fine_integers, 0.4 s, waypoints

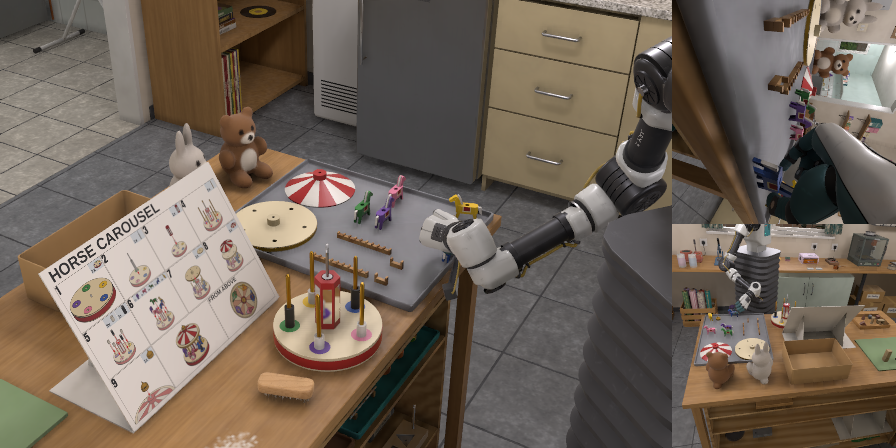R 164 -555 845, -64 -52 -57, 63 -78 0, 17, tips 15 25 124, 15 69 125, 7 44 74, -10 40 66, -22 39 60. Base. Camera 889 806 1860, -28 -80 -54, -94 33 0
16448,-55481,84508,23953,8480,-12495,1651,1461,2479,12413,1476,6903,12530,657,4356,7394,-1004,4039,6615,-2159,3860,5967,0,0,0

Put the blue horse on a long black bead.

16524,-55526,83857,23953,8495,-12557,1637,1481,2562,12412,1453,6919,12526,652,4353,7400,-1011,4018,6538,-2115,3911,5930,13,11,-3
